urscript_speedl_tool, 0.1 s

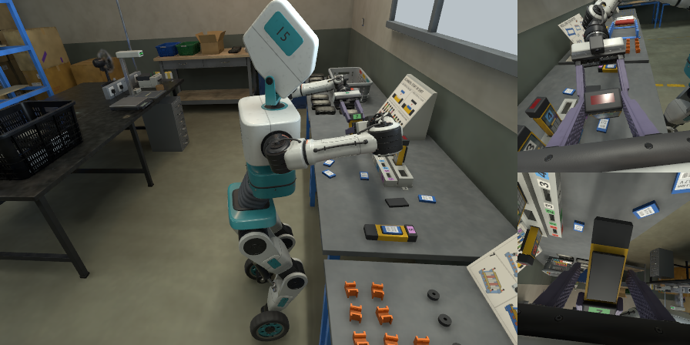R 430 566 1232, -10 50 86, -99 0 -12, 83. L 425 517 1260, 10 43 -90, -99 -1 -12, 59. Base. Camera 1595, -3 53 85, 100 6 0

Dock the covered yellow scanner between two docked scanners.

speedl(in_tool([0.012, -0.004, -0.118, 0.00, 0.00, 0.00]), a=5) # right
rq_move(90) # right
speedl(in_tool([-0.053, -0.063, -0.046, 0.19, -0.16, -0.21]), a=5) # left
rq_move(158) # left
set_base([0.000, 0.000, 0.00])
